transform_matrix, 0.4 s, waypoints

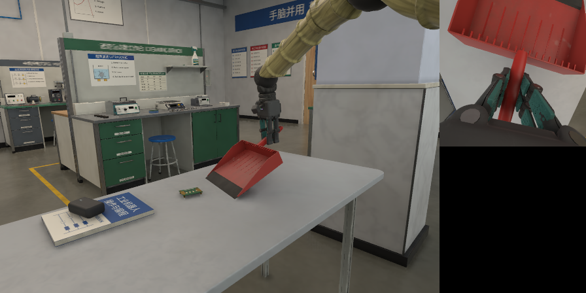R 878 -664 158, -3 -9 -100, 96 -29 0, 21. Camera 223 214 375, 71 -67 -22, -69 -73 -3
matrix: 0.292 0.956 -0.030 0.878 0.952 -0.293 -0.087 -0.664 -0.092 -0.003 -0.996 0.158; gripper: 0.021

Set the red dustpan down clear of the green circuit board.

matrix: 0.287 0.956 0.053 0.867 0.939 -0.292 0.179 -0.698 0.187 -0.001 -0.982 0.086; gripper: 0.000
